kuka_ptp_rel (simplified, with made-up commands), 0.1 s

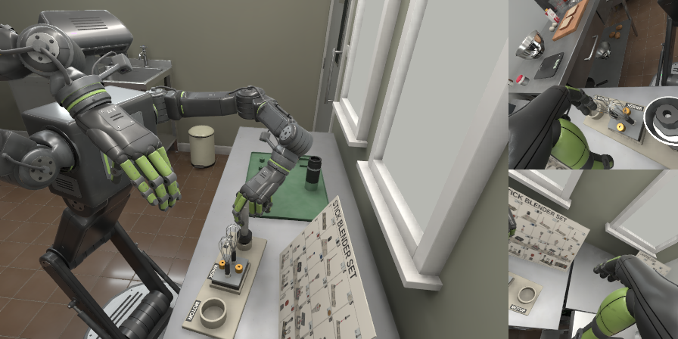R joints 3 137 28 116 120 -62 44, 392 -244 443, 0 0 -100, 100 0 0, 96, tips 15 -12 123, 21 106 124, 4 106 125, -13 107 122, -28 104 102. L joints 97 20 -95 69 133 -80 -78, 484 19 223, 0 0 -100, 55 84 0, 71, tips 15 -4 124, 24 -90 125, 6 -90 125, -10 -40 66, -22 -39 59. Torso joints 445. Base. Camera 709 -552 721, -32 80 -51, 92 39 3

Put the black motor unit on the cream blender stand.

R: PTP_REL {A1 0.03, A2 0.02, A3 0.07, A4 -0.13, A5 0.11, A6 -0.12, A7 -0.10}
L: PTP_REL {A1 0.39, A2 2.63, A3 -0.80, A4 -0.03, A5 0.14, A6 0.84, A7 0.75}
L: GRIP(71.4)
SET_torso({t1 -0.9})
